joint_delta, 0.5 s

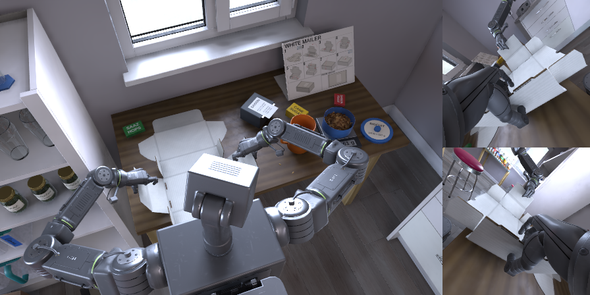R joints 58 65 -75 96 127 -53 -77, 466 -218 108, 3 25 -97, 10 96 25, 29, tips 13 11 90, 13 68 91, 6 36 62, -9 33 55, -18 33 50. L joints 54 57 -69 99 115 -54 -65, 469 160 109, 1 -23 -97, -7 97 -23, 29, tips 13 -11 91, 13 -68 91, 5 -36 62, -8 -34 56, -18 -33 50. Torso joints 704. Base. Camera -223 55 1261, 55 -15 -82, -31 -95 -3

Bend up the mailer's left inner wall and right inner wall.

R681316378590150423972499t500500500i500500500m500500500r500500500l500500500 L675300367536209384903499t500500499m500500501l500500500 B500500500
